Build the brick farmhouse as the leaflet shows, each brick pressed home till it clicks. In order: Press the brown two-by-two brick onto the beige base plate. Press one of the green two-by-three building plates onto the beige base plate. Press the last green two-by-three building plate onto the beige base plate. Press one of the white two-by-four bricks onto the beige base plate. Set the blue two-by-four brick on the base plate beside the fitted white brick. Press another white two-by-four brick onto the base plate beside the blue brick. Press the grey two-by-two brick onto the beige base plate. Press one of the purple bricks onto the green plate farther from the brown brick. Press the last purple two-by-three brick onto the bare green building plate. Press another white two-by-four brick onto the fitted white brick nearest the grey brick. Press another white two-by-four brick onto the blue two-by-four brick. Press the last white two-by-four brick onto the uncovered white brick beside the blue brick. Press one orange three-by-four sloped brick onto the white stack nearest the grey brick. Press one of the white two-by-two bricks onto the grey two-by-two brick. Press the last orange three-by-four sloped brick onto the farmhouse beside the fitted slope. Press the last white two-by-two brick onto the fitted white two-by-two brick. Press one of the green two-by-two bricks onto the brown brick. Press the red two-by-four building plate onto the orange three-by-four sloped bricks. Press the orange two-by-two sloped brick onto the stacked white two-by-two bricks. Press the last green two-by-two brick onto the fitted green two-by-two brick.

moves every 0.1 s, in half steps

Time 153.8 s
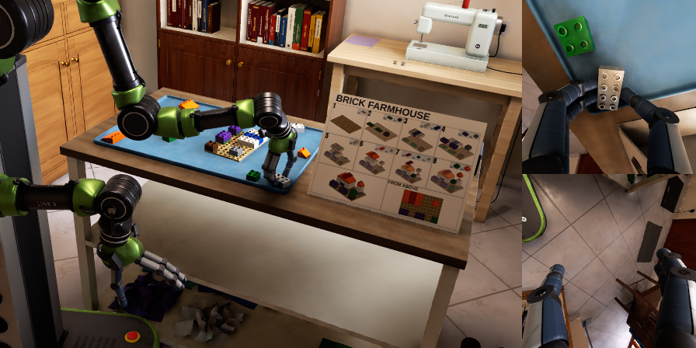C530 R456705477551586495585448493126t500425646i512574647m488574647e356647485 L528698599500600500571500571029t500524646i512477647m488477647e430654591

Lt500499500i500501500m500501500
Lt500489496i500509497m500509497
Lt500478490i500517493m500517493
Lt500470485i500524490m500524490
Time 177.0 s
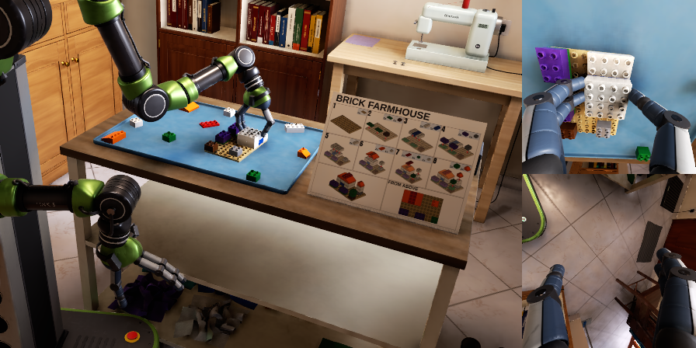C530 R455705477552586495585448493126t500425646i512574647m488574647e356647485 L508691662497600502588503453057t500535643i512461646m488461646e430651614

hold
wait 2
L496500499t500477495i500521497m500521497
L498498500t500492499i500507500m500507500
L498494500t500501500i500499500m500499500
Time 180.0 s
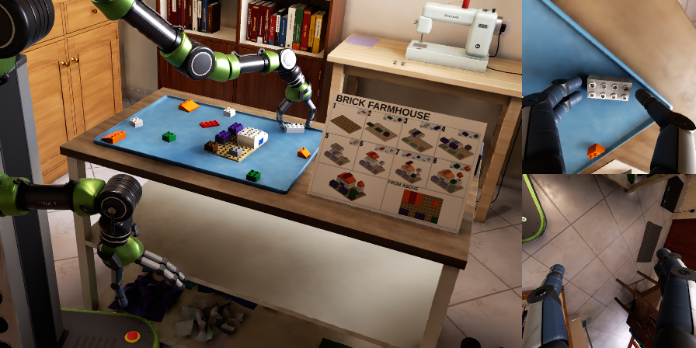C530 R456705477551586495585448493126t500425646i512574647m488574647e356647486 L544696692500600500598500519075t500547645i512454646m488454646e460626636

hold
hold
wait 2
Lt500494500i500505500m500505500
hold
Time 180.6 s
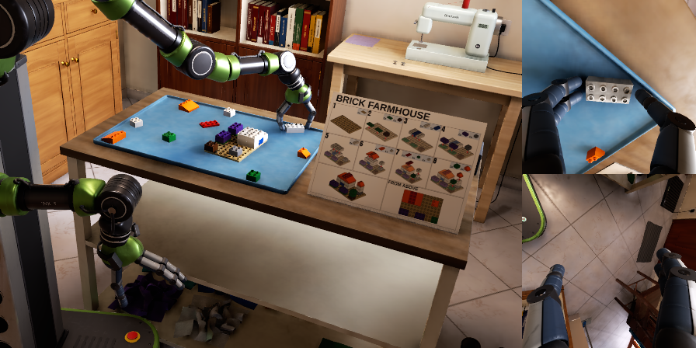C530 R456705477551586495585448493126t500425646i512574647m488574647e356647486 L544698692500600500598500519074t500546645i512455646m488454646e460626636

Li500505500m500505500
Lt500495500i500505500m500505500
Lt500495500i500505500m500505500
Lt500495500i500505500m500505500
Lt500500501i500501500m500500501
Lt500488498i500509499m500509499
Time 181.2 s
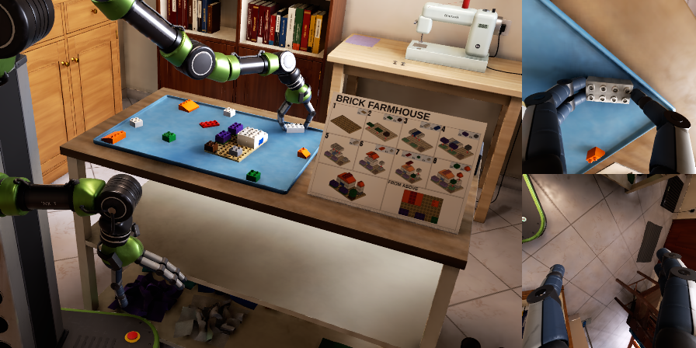C530 R456705477551586495585448493126t500425646i512574647m488574647e356647486 L544698692500600500598500519061t500539645i512461647m488461646e460626636

Lt500476494i500518497m500518497
Lt500467489i500525494m500526494
L494484497500502498500t500469490i500525494
L486464489502506498500t500469491i500527494m500527494
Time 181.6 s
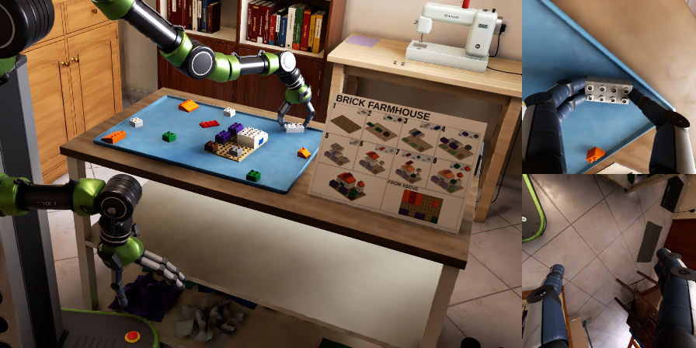C530 R456705477551586495585448493126t500425646i512574647m488574647e356647486 L544697692500600500598500519057t500536644i512461646m488461646e460626636

L465444476502518500500i500528494
L437438453502536500500
L412438435500552502500
L395446422500562502500
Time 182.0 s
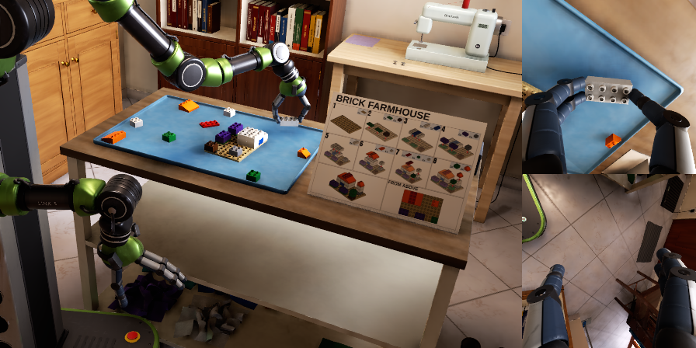C530 R456705477551586495585448493126t500425646i512574647m488574647e356647486 L537689687500600501600500504057t500536644i512462646m488461646e452635631

L388456418500566502500
L384466416500568502500
L395480424500562502500
L415496437499550504500
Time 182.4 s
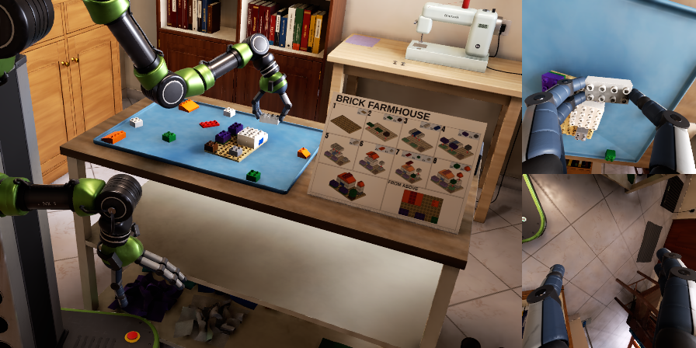C530 R456705477551586495585448493126t500425646i512574647m488574647e356647485 L519683674500600502595500469057t500536644i512462646m488461646e440645623

L442508458499534504500
L466510474498522502500
L482508487
hold
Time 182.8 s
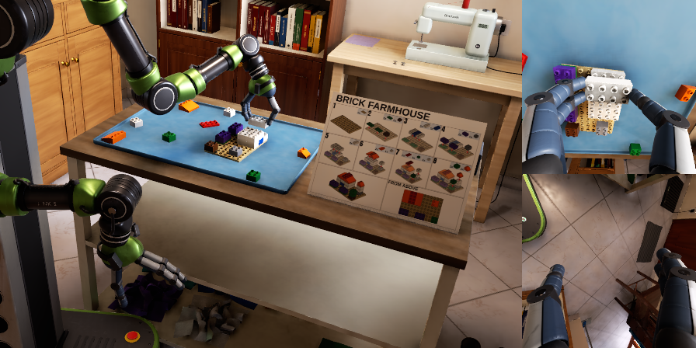C530 R456705477551586495585448493126t500425646i512574647m488574647e356647485 L512684669499600501589501455057t500536644i512462646m488461646e435648620

L494500497
hold
hold
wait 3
L500500500500500502500
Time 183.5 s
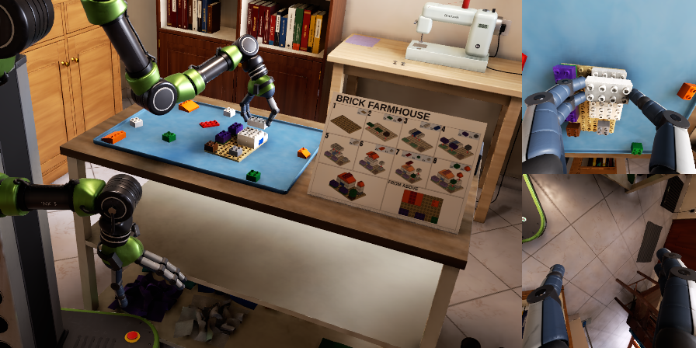C530 R456705477551586495585448493126t500425646i512574647m488574647e356647485 L512685669499600501589501454057t500536644i512462646m488461646e435648620

L502506502499500504500
L502518502
L500528502
L496528497
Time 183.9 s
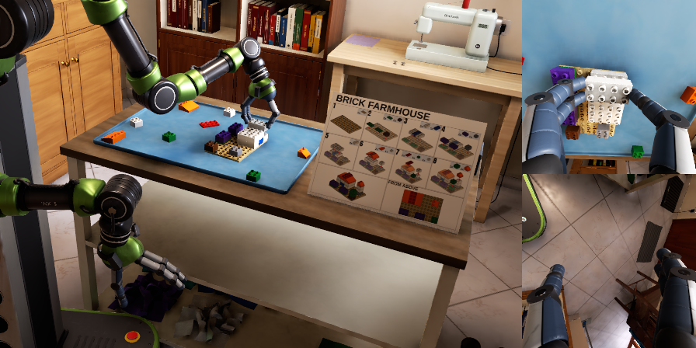C530 R456705477551586495585448493126t500425646i512574647m488574647e356647485 L512688670497600501589503454057t500536644i512462646m488461646e436648620

L495522495
L495514495
L494510497
L492506497
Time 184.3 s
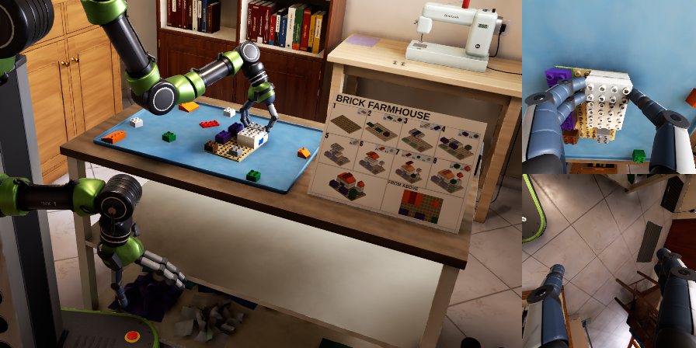C530 R456705477551586495585448493126t500425646i512574647m488574647e356647485 L512690669497600501589503454057t500536644i512462646m488461646e435648619

L492504497
hold
L497502495
L501502494
L503502492
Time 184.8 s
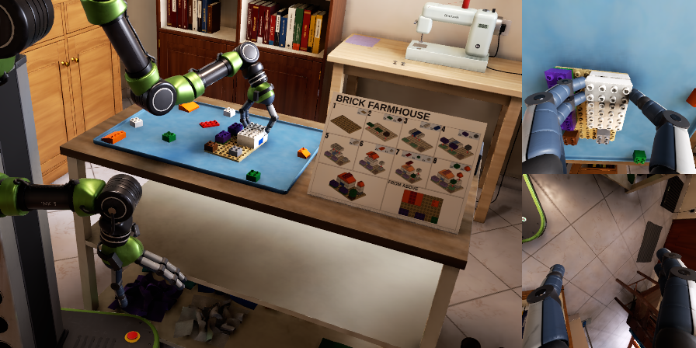C530 R456705477551586495585448493126t500425646i512574647m488574647e356647485 L511690669498600501589502454057t500536644i512462646m488461646e434649619

hold
L503502494
L500502498
L498504500
L496512499
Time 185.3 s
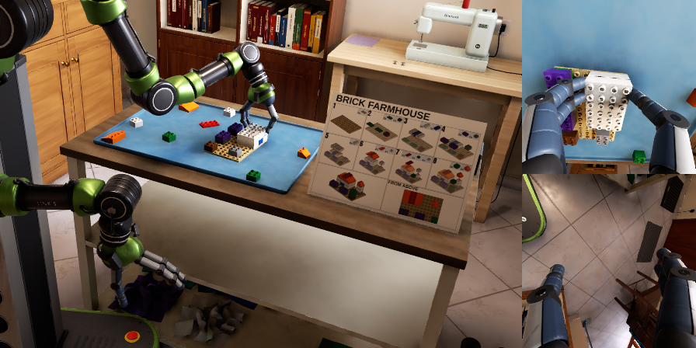C530 R456705477551586495585448493126t500425646i512574647m488574647e356647485 L512691669497600501589503454057t500536644i512462646m488461646e435649619

L498520500
L498528500502500502500
L498534500501500504500
L498534498t500469490i500527494
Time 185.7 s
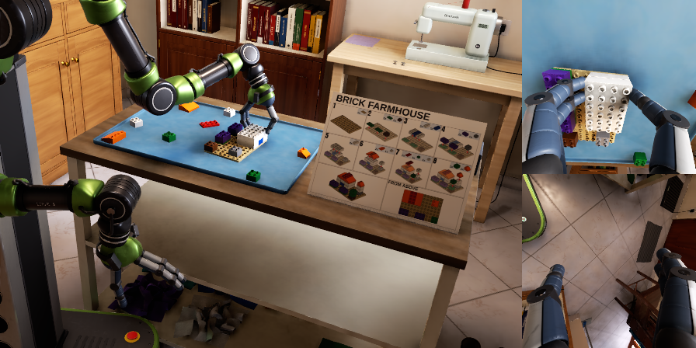C530 R455705477552586495585448492126t500425646i512574647m488574647e356647485 L512691669497600501589503454057t500536644i512462646m488461646e435648619

hold
hold
L496526499
L496516499498500500500
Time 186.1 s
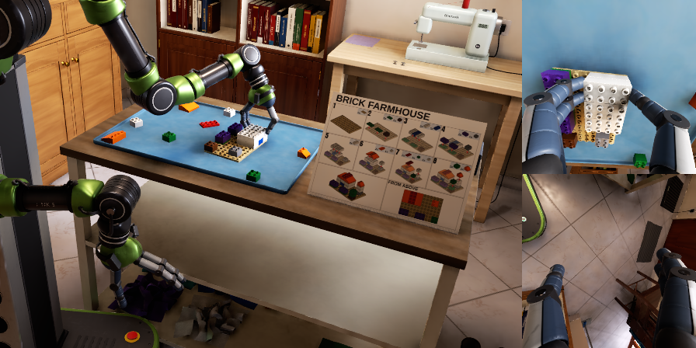C530 R455705477552586496585448492126t500425646i512574647m488574647e356647485 L512692669497600502589504454057t500534643i512461646m488460646e435648619

L496504499
L496502499
L496504499498500500500
L496504499
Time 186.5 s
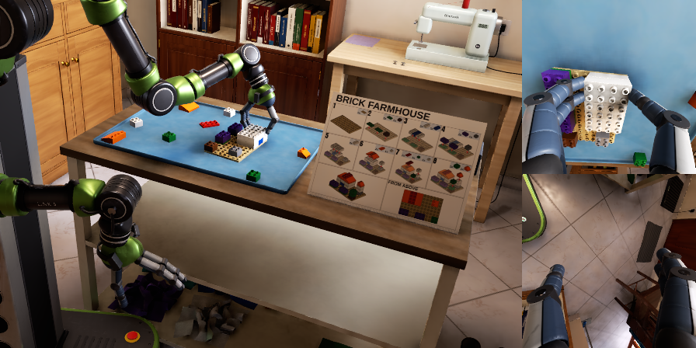C530 R456705477551586495585448493126t500425646i512574647m488574647e356647485 L512692669497600501589503454057t500535644i512461646m488461646e435649619

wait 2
L498500500t500484497i500514498m500514498
L498498498500500500500t500499500i500500501m500500501
L498494498t500501500i500499500m500499500
L498490498t500502500i500497500m500497500
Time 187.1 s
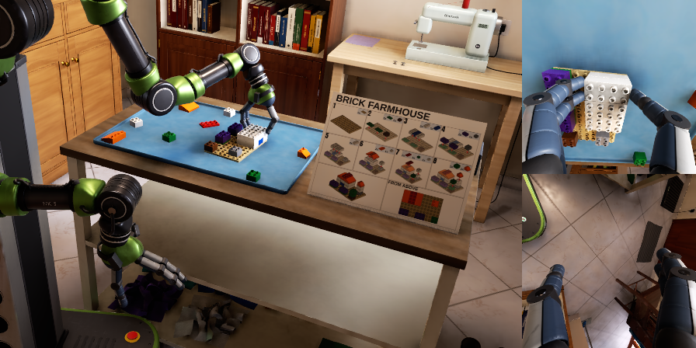C530 R456705477551586495585448493126t500425646i512574647m488574647e356647485 L512691669497600501589503454061t500537644i512459647m488459647e435649619

L498468500t500503500i500497500m500497500
L493446505t500509501i500493500m500493500
L467434529502494500500t500510501i500495500m500495500
L436438556500486500500t500507501i500498500m500498500
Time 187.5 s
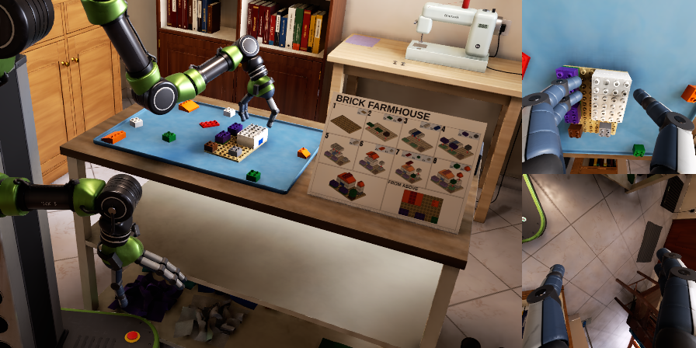C530 R456705477551586495585448493126t500425646i512574647m488574647e356647485 L511685670497600501589503454073t500544645i512454647m488454647e435648620

L410454580500480500500
L395468594500478498500
L388480599500478498500
L386488601500476498500
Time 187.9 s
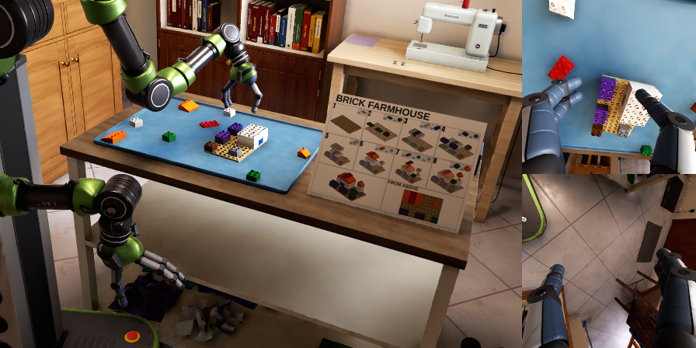C530 R456704477551586495585448493126t500425646i512574647m488574647e356647485 L494679686498600501594502466076t500547645i512454647m488454647e430648624

L386492603500476500500
L386496603500476500500
L388500603500478500500
L388502603502478500500
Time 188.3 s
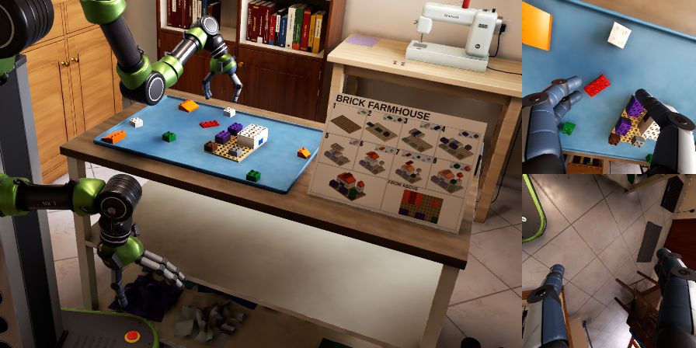C530 R456705477551586495585448493126t500425646i512574647m488574647e356647485 L477679702499600500597501478076t500547645i512454647m488454647e425647631

L388506603502478500500
L386508601502478498500
L386512601500480498500
L386516601500480498500
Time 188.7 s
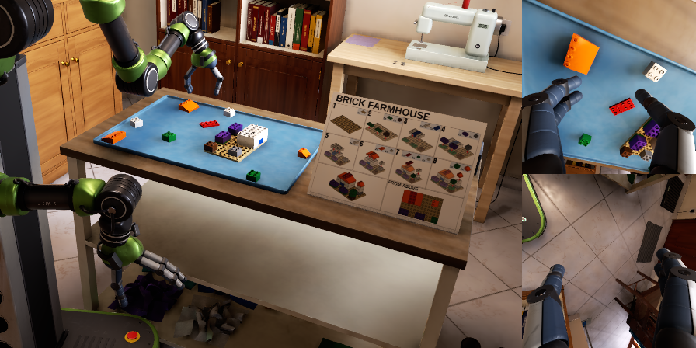C530 R456704477551586495585448493126t500425646i512574647m488574647e356647486 L459681719499600500599501489076t500547645i512454647m488454647e419644639

L388522601500482500500
L393528596502482500500
L412536579502486500500
L432540558502490500500
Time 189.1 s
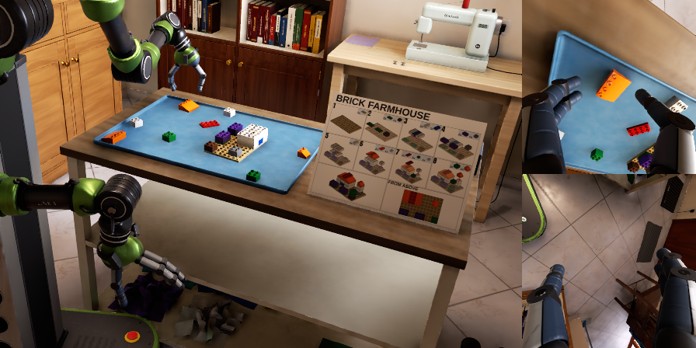C530 R456704478552586495585448493126t500425646i512574647m488574647e356647486 L445685733500600500600500498076t500547645i512454647m488454647e414639648

L460530534
hold
hold
L498500500
hold
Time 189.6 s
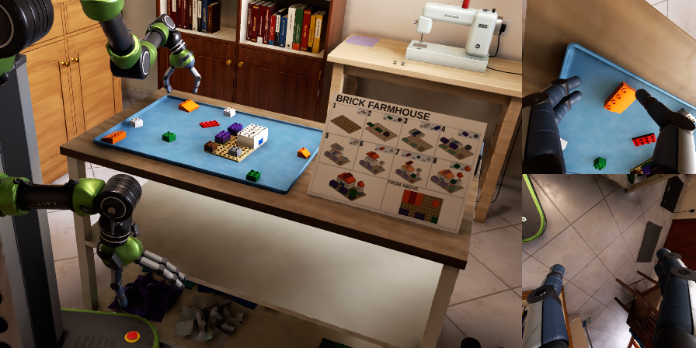C530 R456705477551586495585448493126t500425646i512574647m488574647e356647486 L440689737499600500600501500076t500547645i512454647m488454647e412636651

hold
L500516500500498498500
L500534500498498498500
L500548500
L500548500
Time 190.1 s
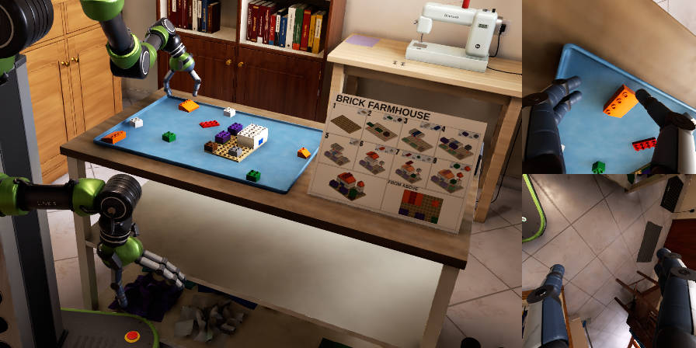C530 R456704477552586495585448493126t500425646i512574647m488574647e356647486 L440692737500600500600500501076t500547645i512454647m488454647e412636652

L500534500
L499518496
L494504489
L489500480
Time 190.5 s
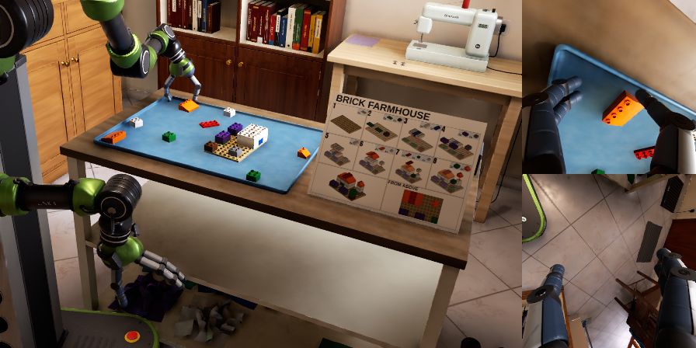C530 R456704477552586495585448493126t500425646i512574647m488574647e356647486 L440697738501600500600499501076t500547645i512454647m488454647e412636652

L488500476
L488498478
L491498482
L494496489
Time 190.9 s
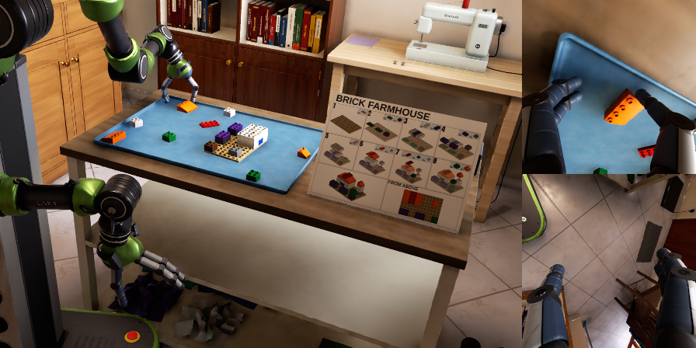C530 R456704477551586495585448493126t500425646i512574647m488574647e356647486 L438697734500600500600500501076t500547645i512454647m488454647e411639648

L499482496
L500468500
L501454504
L501452504
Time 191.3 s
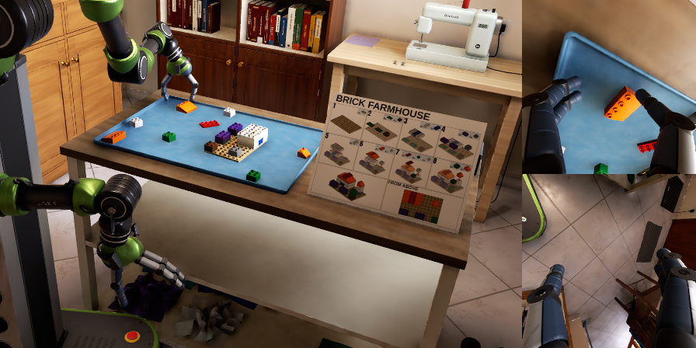C530 R456704477552586495585448493126t500425646i512574647m488574647e356647486 L438694734500600500600500501076t500547645i512454647m488454647e411639648

L502464502
hold
hold
hold
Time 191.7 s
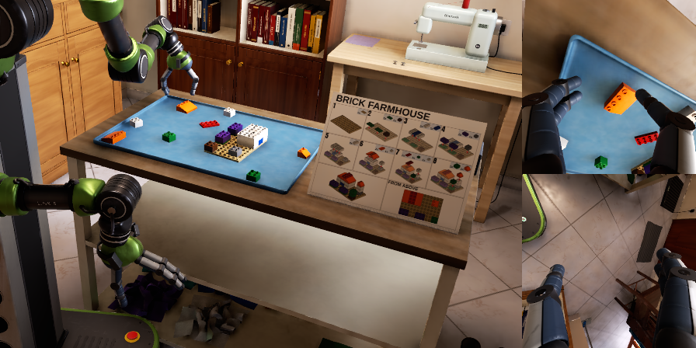C530 R456704477552586495585448493126t500425646i512574647m488574647e356647486 L438690734500600500600500501076t500547645i512454647m488454647e411638649

hold
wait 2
L506490491500478500500
L511486482500454500500
L519484471500422500500
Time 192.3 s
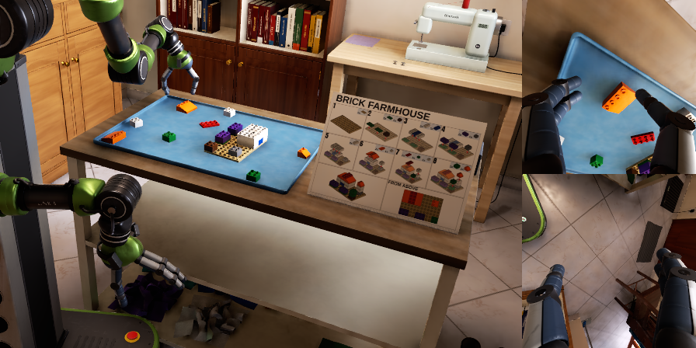C530 R456704478552586495585448493126t500425646i512574647m488574647e356647486 L439689734500600500600500510076t500547645i512454647m488454647e411640647

L525488462502400500500
L527492458502386500500
L529498458502384500500
L526504464502396498500
